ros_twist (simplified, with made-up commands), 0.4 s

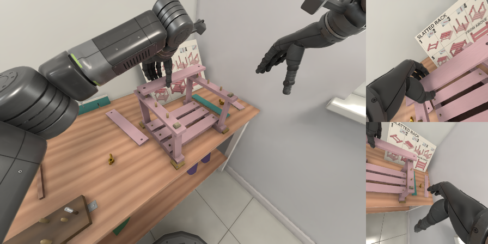R 467 -328 1088, 0 0 -100, 100 0 0, 96, tips 15 -12 123, 21 106 124, 4 106 125, -13 107 122, -28 104 102. L 627 -28 1017, 5 -4 -100, -88 -47 -3, 44, tips 15 -17 124, 21 -76 125, 4 -76 125, -13 -76 122, -28 -72 109. Base. Camera 165 -17 1262, 69 -14 -71, -17 -99 3

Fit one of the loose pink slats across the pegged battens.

right_twist: {linear: {x: 0.000, y: -0.001, z: 0.000}, angular: {x: 0.00, y: 0.00, z: 0.00}}
right_gripper: {position: 0.096}
right_thumb: {thumb_x: 0.000, thumb_y: 0.000, thumb_z: 0.000}
right_index: {index_x: 0.000, index_y: 0.000, index_z: 0.000}
right_middle: {middle_x: 0.000, middle_y: 0.000, middle_z: 0.000}
right_ring: {ring_x: 0.000, ring_y: 0.000, ring_z: 0.000}
right_little: {little_x: 0.000, little_y: 0.000, little_z: 0.000}
left_twist: {linear: {x: -0.002, y: 0.000, z: -0.028}, angular: {x: 0.09, y: 0.03, z: 0.02}}
left_gripper: {position: 0.030}
left_thumb: {thumb_x: 0.000, thumb_y: 0.000, thumb_z: 0.000}
left_index: {index_x: 0.000, index_y: 0.000, index_z: 0.000}
left_middle: {middle_x: 0.000, middle_y: 0.000, middle_z: 0.000}
left_ring: {ring_x: 0.000, ring_y: 0.000, ring_z: 0.000}
left_little: {little_x: 0.000, little_y: 0.000, little_z: 0.000}
cmd_vel: {linear: {x: 0.000, y: 0.000}, angular: {z: 0.000}}
